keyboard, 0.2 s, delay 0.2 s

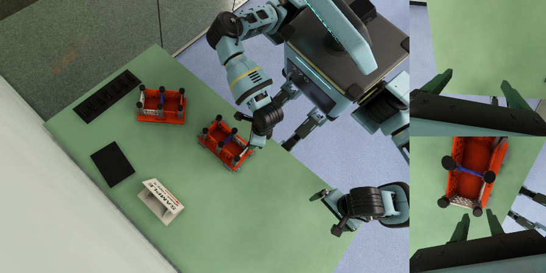R 254 913 385, 1 100 1, 22 -1 98, 38. L 477 876 119, 0 100 0, -62 0 78, 110. Base. Camera 1028, 7 91 40, 100 -8 0

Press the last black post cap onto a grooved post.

R> a14 r27 w28
